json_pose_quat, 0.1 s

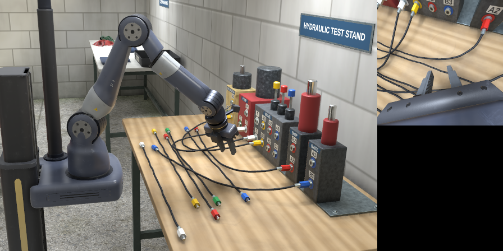R 550 -62 118, 40 29 -87, 61 -79 1, 36. Base. Camera 49 -1508 694, 23 93 -30, 97 -23 2
{"arm": {"position": [0.550, -0.062, 0.118], "rotation": [0.077, -0.915, -0.311, -0.244], "gripper": 0.036}, "base": [0.000, 0.000, 0.000]}

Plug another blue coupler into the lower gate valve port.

{"arm": {"position": [0.520, -0.015, 0.118], "rotation": [0.100, -0.888, -0.381, -0.239]}}
